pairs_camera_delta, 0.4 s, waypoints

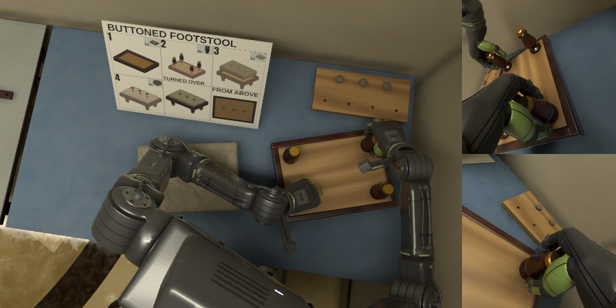R 387 -31 1184, 0 19 98, -11 -97 19, 42, tips 15 17 124, 21 74 126, 4 74 125, -13 71 121, -27 73 109. L 185 134 1151, 0 18 98, -94 32 -6, 43, tips 15 -20 124, 21 -77 126, 4 -78 126, -12 -71 122, -28 -74 109. Base. Camera 1236, 0 -18 -98

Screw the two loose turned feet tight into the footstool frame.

R: position x=+0 y=+1 z=+0 rotation rx=-0.1 ry=-0.1 rz=+0.4 grip=-18 thumb thumb_x=+1 thumb_y=+18 thumb_z=-4 index index_x=+0 index_y=-9 index_z=-2 middle middle_x=+1 middle_y=-4 middle_z=-1 ring ring_x=+0 ring_y=-2 ring_z=+0 little little_x=+0 little_y=-2 little_z=+0 | L: position x=+0 y=+0 z=+1 rotation rx=+0.2 ry=-0.1 rz=+0.4 grip=-19 thumb thumb_x=+1 thumb_y=-16 thumb_z=-3 index index_x=+0 index_y=+11 index_z=-1 middle middle_x=+0 middle_y=+7 middle_z=-1 ring ring_x=+0 ring_y=+1 ring_z=+0 little little_x=+0 little_y=+2 little_z=+0 | base forward=+0 left=+0 turn_left=+0.0
